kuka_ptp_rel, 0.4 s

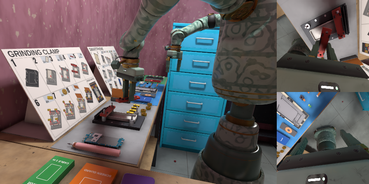R joints 98 14 -115 93 -109 78 -125, 446 -44 149, 0 0 -100, 0 -100 0, 110. L joints 60 94 -90 114 -122 68 92, 290 483 97, 0 0 -100, 100 -6 0, 25. Torso joints 389. Base. Camera -208 950 310, 67 -70 -27, -71 -70 7

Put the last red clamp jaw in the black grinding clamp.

R: PTP_REL {A1 0.37, A2 -0.08, A3 -0.28, A4 0.05, A5 0.44, A6 -0.26, A7 0.06}
L: PTP_REL {A1 4.70, A2 4.56, A3 -9.45, A4 3.67, A5 -1.39, A6 -4.88, A7 31.05}
L: GRIP(17.4)
SET_torso({t1 -0.9})
